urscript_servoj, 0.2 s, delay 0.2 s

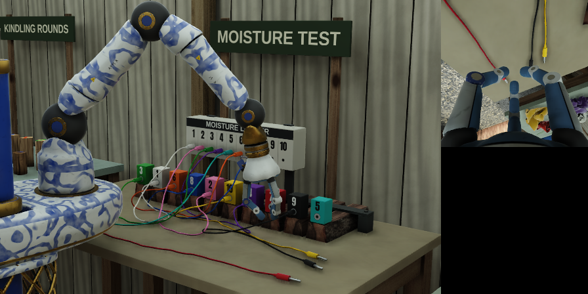R joints 56 35 -1 103 3 30 -9, 350 -427 915, 13 -16 -98, 62 -75 21, 23, tips 0 -19 147, 17 10 147, -17 9 147. Torso joints 565. Base. Camera -921 -1345 1364, 75 64 -18, 65 -76 1
servoj([0.9778, 0.6128, -0.0114, 1.8063, 0.0608, 0.5159, -0.1563])
rq_move(214)
set_thumb([0.000, -0.019, 0.147])
set_index([0.017, 0.010, 0.147])
set_middle([-0.017, 0.009, 0.147])
set_torso([0.565])
set_base([0.000, 0.000, 0.0000])

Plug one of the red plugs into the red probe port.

servoj([1.0869, 0.8862, -0.0624, 1.3991, 0.0755, 0.8140, -0.1686])
set_thumb([0.000, -0.019, 0.146])
set_index([0.017, 0.010, 0.146])
set_middle([-0.017, 0.010, 0.147])
